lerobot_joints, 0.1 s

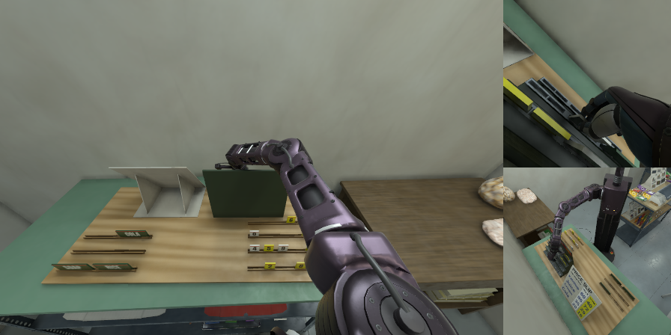R joints 89 36 -125 52 90 -52 57, 611 -342 131, -25 10 -96, 78 -57 -26, 0, tips 12 32 104, 20 46 105, 5 45 105, -9 36 47, -18 35 43. Torso joints 789. Base. Camera 121 -54 682, 63 -46 -63, -59 -81 0
{"j1.pos": 89.1, "j2.pos": 36.4, "j3.pos": -124.6, "j4.pos": 51.6, "j5.pos": 89.7, "j6.pos": -51.6, "j7.pos": 57.0, "grip.pos": 0, "thumb_x.pos": 11.9, "thumb_y.pos": 32.5, "thumb_z.pos": 104.4, "index_x.pos": 19.8, "index_y.pos": 45.6, "index_z.pos": 104.9, "middle_x.pos": 5.0, "middle_y.pos": 45.2, "middle_z.pos": 104.9, "ring_x.pos": -8.7, "ring_y.pos": 35.9, "ring_z.pos": 46.8, "little_x.pos": -18.1, "little_y.pos": 34.9, "little_z.pos": 42.7, "t1.pos": 789.0, "forward.pos": 0.0, "left.pos": 0.0, "turn_left.pos": 0.0}

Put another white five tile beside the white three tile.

{"j1.pos": 89.1, "j2.pos": 36.4, "j3.pos": -124.6, "j4.pos": 51.5, "j5.pos": 89.7, "j6.pos": -51.7, "j7.pos": 57.0, "grip.pos": 0, "thumb_x.pos": 11.9, "thumb_y.pos": 38.5, "thumb_z.pos": 102.4, "index_x.pos": 18.8, "index_y.pos": 42.6, "index_z.pos": 103.9, "middle_x.pos": 5.0, "middle_y.pos": 42.2, "middle_z.pos": 103.9, "ring_x.pos": -8.9, "ring_y.pos": 35.3, "ring_z.pos": 47.2, "little_x.pos": -17.5, "little_y.pos": 34.1, "little_z.pos": 43.3, "t1.pos": 789.0, "forward.pos": 0.0, "left.pos": 0.0, "turn_left.pos": 0.0}
